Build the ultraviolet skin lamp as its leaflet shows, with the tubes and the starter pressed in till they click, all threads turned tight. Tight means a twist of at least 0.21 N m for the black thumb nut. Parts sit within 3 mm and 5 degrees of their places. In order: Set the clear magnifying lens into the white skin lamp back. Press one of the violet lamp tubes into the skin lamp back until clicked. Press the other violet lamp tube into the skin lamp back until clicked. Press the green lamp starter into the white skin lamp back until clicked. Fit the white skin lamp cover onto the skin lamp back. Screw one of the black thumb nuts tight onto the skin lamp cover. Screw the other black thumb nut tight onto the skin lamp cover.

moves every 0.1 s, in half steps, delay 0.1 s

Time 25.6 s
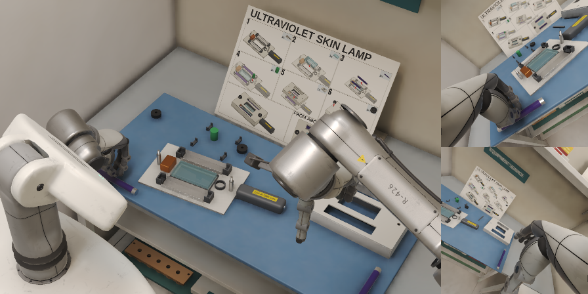C544 R546737456500600500560500580104t509490633i525612635m507613635r489613631e595706380 L445815554500600499444500417000t518452630i525442634m506445632r489456568e373797476

L593438482497488494500t498510504i501496502m501494504r500500504
L571474485497494497500t499507504i501500501m500497503
L530494493t499504503i500502501m500501502
Lt500498501i500504500
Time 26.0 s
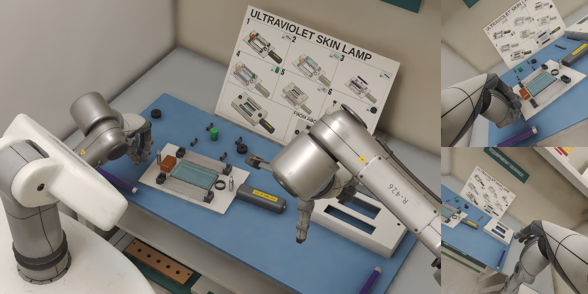C544 R546737456500600500560500580104t509490633i525612635m507613635r489613631e595706380 L460802551504600497450500414001t517458633i526440635m507442635r489457570e386796483

Lt501496500i500504500
L492498500t500502500i500496500m500494500
L476498502501502501500t499507500i500491500m500490500
L455498503503506503500t498510500i500488500m500488500
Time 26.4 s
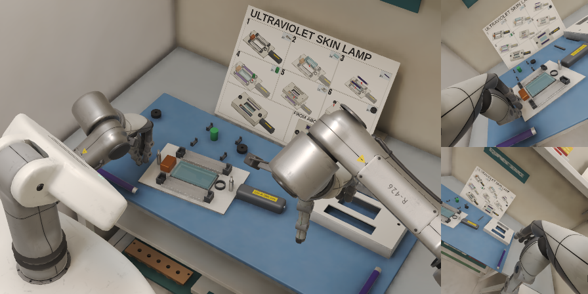C544 R546737456500600500560500580104t509490633i525612635m507613635r489613631e595706380 L460802551504600497450499414000t517457634i526444635m507444635r489456571e386796483

L434504505503508503500t498511500i500488500m500489500
L428512508503508503500m500492500
L441522506503506503500
L460526503503504503500
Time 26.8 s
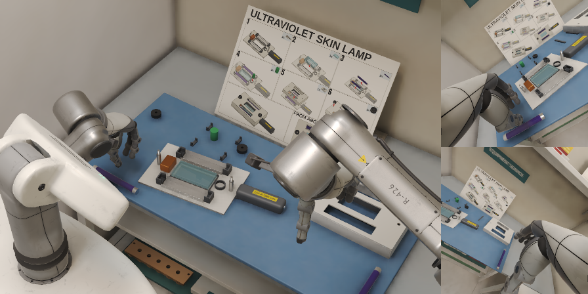C544 R546737456500600500560500580104t509490633i525612635m507613635r489613631e595706380 L448803553502600499445500416024t515469634i526429635m507429635r489456571e376795481

L483516500t500501500
hold
hold
hold
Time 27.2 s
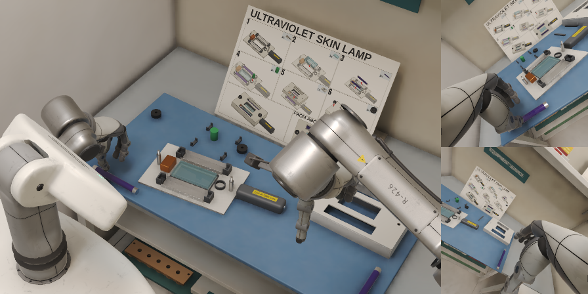C544 R546737456500600500560500580104t509490633i525612635m507613635r489613631e595706380 L443807554500600500444500417026t515471634i526428635m507428635r489456571e372795478

L499526499
L499550501499500501500
L499556501
L500546500
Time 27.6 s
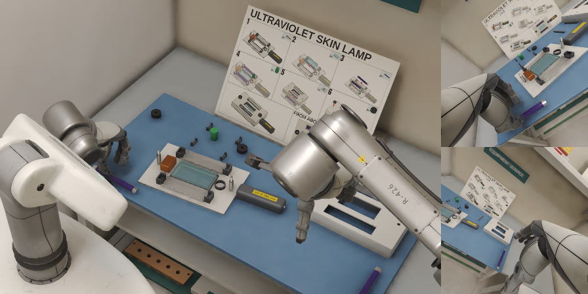C544 R546737456500600500560500580104t509490633i525612635m507613635r489613631e595706380 L443810553500600500444500417027t515471634i526428635m507428635r489456571e372796476

L500536497
L500526497t500498500i500501500m500501500
L499516499t501495500i500504500m500504500
L499508499
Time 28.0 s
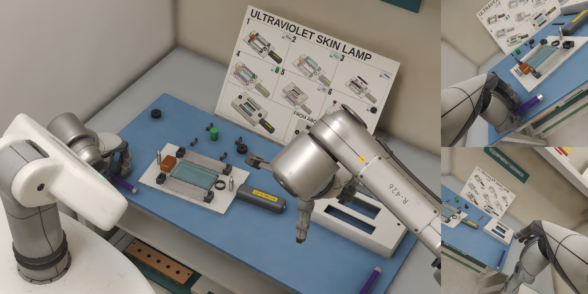C544 R546737456500600500560500580104t509490633i525612635m507613635r489613631e595706380 L443820554500600499444499417026t515470634i526428635m507428635r489456571e372798473

Lt501496500i500504500m500504500
Lt501496500i500504500m500504500
Lt501496500i500504500m500504500
Lt501496500i500505500m500504500
